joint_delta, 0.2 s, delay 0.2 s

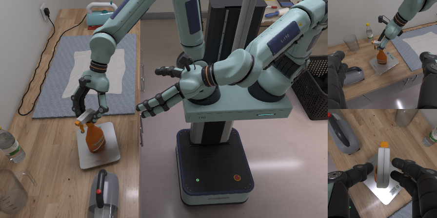R joints 72 -16 9 123 13 31 33, 318 -656 229, 44 -32 -84, -56 -83 3, 37, tips 0 -31 176, 15 29 178, -15 29 178. L joints -52 40 -3 80 38 60 -12, 380 -405 404, -26 -85 -47, -96 29 0, 152, tips 0 92 177, 15 -90 178, -15 -91 178. Torso joints 541. Camera 978 -405 972, -67 4 -74, 6 100 0

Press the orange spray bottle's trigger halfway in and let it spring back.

R526462506497500552472514t500492500i500508500m500508500 L500499500501500500500500t500500500i500500501
